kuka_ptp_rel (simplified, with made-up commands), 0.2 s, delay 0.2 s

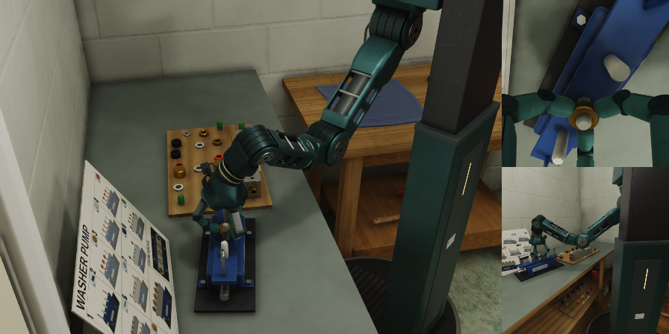R joints -90 46 77 -29 -93 -141, 132 556 96, 1 0 -100, -75 -66 0, 23, tips 0 -21 136, 16 9 136, -17 10 136. Torso joints 592. Base. Camera -556 1206 934, 56 -60 -57, -74 -67 -2

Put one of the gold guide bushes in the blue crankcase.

PTP_REL {A1 0.07, A2 -0.33, A3 -0.09, A4 0.05, A5 0.38, A6 0.16}
GRIP(8.1)
